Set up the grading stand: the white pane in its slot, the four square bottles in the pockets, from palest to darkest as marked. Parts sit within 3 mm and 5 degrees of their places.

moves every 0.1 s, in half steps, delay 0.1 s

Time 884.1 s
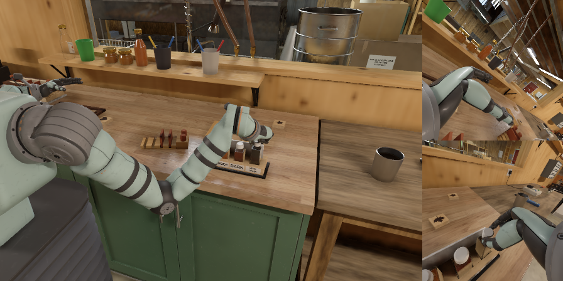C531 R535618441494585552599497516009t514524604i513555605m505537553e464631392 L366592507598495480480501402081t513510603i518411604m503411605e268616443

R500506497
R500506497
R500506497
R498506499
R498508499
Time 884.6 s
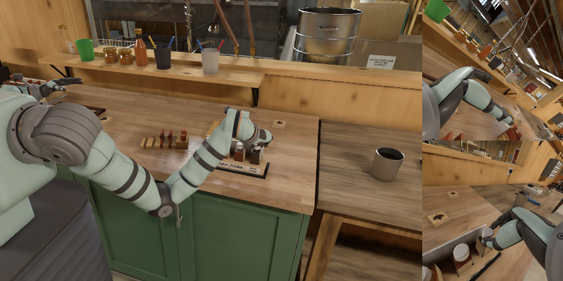C531 R535622441494585552599497516009t514524604i513555605m505537553e463632391 L366592507598495480480501402081t513510603i518411604m503411605e268616443

R498506499
hold
hold
Rt501510497i501489497
Rt500505499i500495499
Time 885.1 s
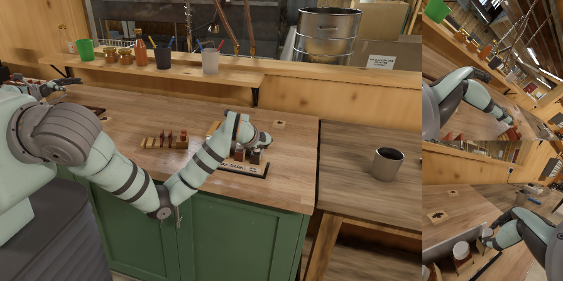C531 R535623441494585552599497516009t514524604i513555605m505537553e462633390 L366592507598495480480501402081t513510603i518411604m503411605e268616443

Rt500499500i500501500
hold
Rt500498500i500502500
Rt500498500i500502500
Rt500497500i500503500
R500498497i500502500
Rm500499504
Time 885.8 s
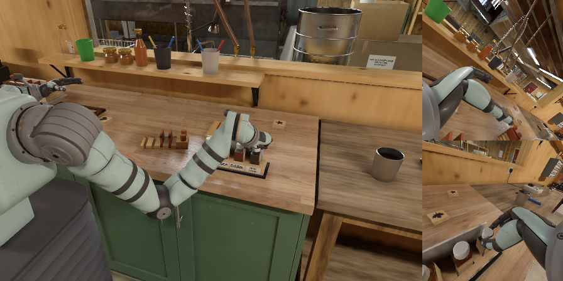C531 R535623441494585552599497516015t513520604i513559605m505537553e462633390 L366592507598495480480501402081t513510603i518411604m503411605e268616443

Ri500501500m500500505
Rm500500506
Rm500500505
Rm500500504
Rm500500503
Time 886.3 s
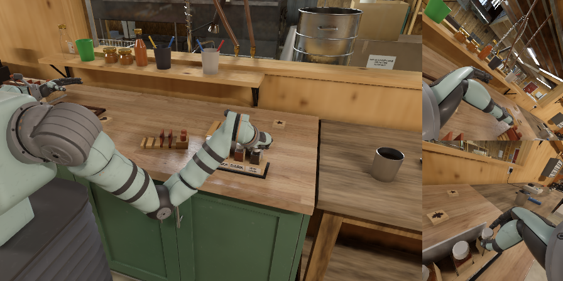C531 R535623441494585552599497516016t513519604i513560605m505537560e462633390 L366592507598495480480501402081t513510603i518411604m503411605e268616443

hold
R498496499
R498482499
R498460499t500498500i500501500
R499438494500502500500t500493500i500507500
R499422489499506502500t500492500i500508500
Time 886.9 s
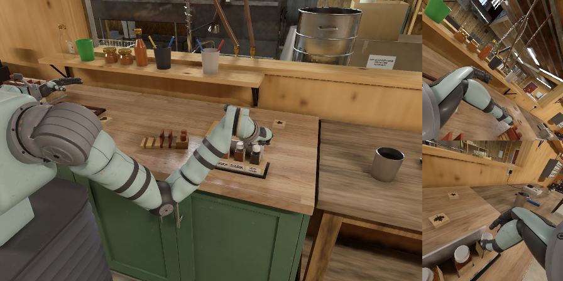C531 R535615441494585552599497516019t513517604i513562605m505537562e465630394 L366592507598495480480501402081t513510603i518411604m503411605e268616443

R499418476499512502500
R499424458499522502500
R497442443496530502500
R497462438496532502500
R498474436496532502500
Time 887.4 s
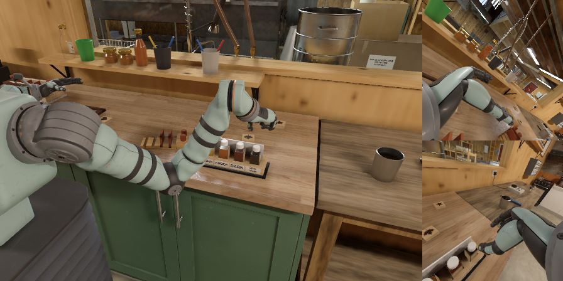C531 R535599431502586552600499497028t513511604i513568605m505537562e469623403 L366592507598495480480501402081t513510603i518411604m503411605e268616443

R498478436495534503500
R498480439493534502500
R498482442494532501500
R498484452496526502500
R499488466496518502500
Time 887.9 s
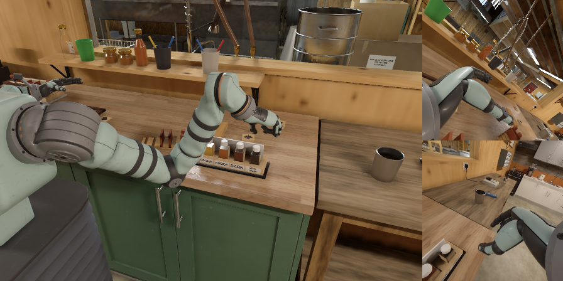C531 R535594415516588546595500467028t513511604i513568605m505537562e469620407 L366592507598495480480501402081t513510603i518411604m503411605e268616443

R498492480497510500500
hold
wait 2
R500498497
hold
R501498496
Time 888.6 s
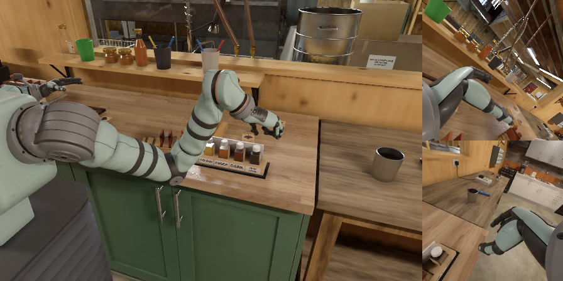C531 R535593411518588543592500462028t513511604i513568605m505537562e470619408 L366592507598495480480501402081t513510603i518411604m503411605e268616443

hold
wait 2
R498498499
Re504504493
hold
hold
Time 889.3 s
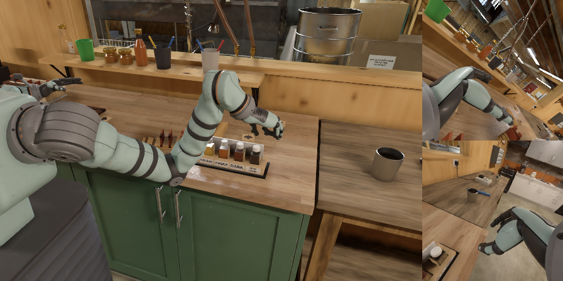C531 R535594411518588543592500461028t513511604i513568605m505537562e470619407 L366592507598495480480501402081t513510603i518411604m503411605e268616443

hold
hold
hold
hold
hold
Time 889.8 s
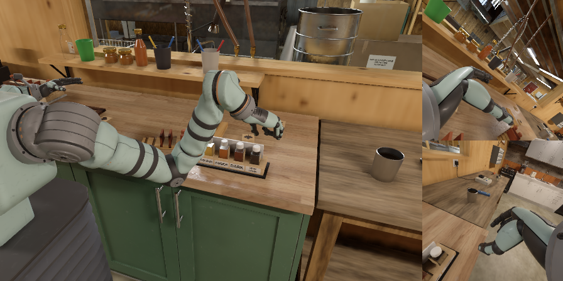C531 R535594411518588543592500462028t513511604i513568605m505537562e470619407 L366592507598495480480501402081t513510603i518411604m503411605e268616443

hold
hold
hold
hold
hold
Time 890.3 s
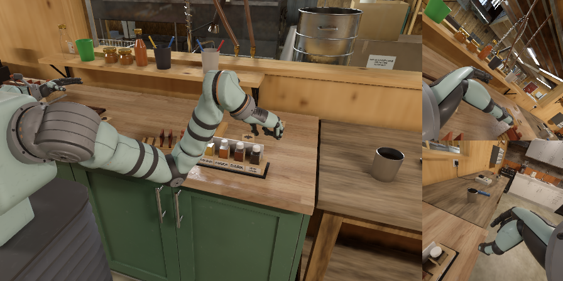C531 R535594411518588543592500462028t513511604i513568605m505537562e470619407 L366592507598495480480501402081t513510603i518411604m503411605e268616443

done
